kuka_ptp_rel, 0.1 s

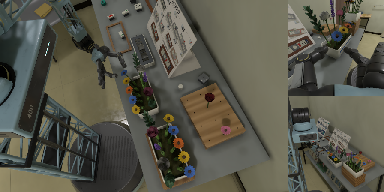R joints -90 98 2 82 129 -81 95, 252 364 118, 76 -62 -19, -64 -77 -7, 48, tips 0 -36 176, 30 123 158, 0 35 178, -30 122 159. Torso joints 884. Camera 568 -251 1094, -16 42 -90, 99 4 -16

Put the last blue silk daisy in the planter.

PTP_REL {A1 -0.36, A2 -0.51, A3 0.57, A4 -0.36, A5 0.33, A6 -1.02, A7 -0.27}
GRIP(68.1)
SET_thumb({thumb_x 0.0, thumb_y -2.5, thumb_z 0.0})
SET_middle({middle_x 0.0, middle_y 2.3, middle_z 0.0})
